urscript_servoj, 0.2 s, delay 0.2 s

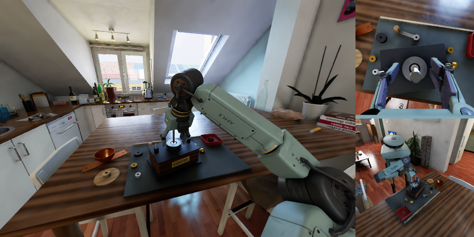R joints 44 108 -48 106 -73 102 36, 654 131 114, 34 25 -91, 60 -80 0, 73. Torso joints 599. Base. Head 13 19. Camera 247 21 351, 92 21 -32, 22 -97 0
servoj([0.7713, 1.8847, -0.8367, 1.8520, -1.2766, 1.7848, 0.6229])
rq_move(101)
set_torso([0.599])
set_base([0.000, 0.000, 0.0000])
set_head([0.2256, 0.3308])

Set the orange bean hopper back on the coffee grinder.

servoj([0.7355, 1.9728, -0.7935, 1.7080, -1.2356, 1.8467, 0.5794])
set_torso([0.600])
set_base([0.000, 0.000, 0.0002])
